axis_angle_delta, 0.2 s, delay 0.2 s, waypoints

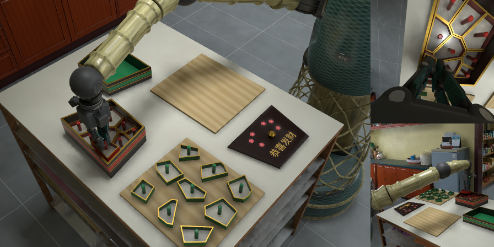R 969 -470 114, -1 0 -100, -99 16 1, 11. Base. Camera 1444 212 1049, -54 -40 -74, -60 80 0

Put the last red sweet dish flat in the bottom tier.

position: 0.3 0.2 -1.8; rotation: -0.11 -0.08 0.99 0.5; gripper: 0.0
base: -0.1 0.0 0.0
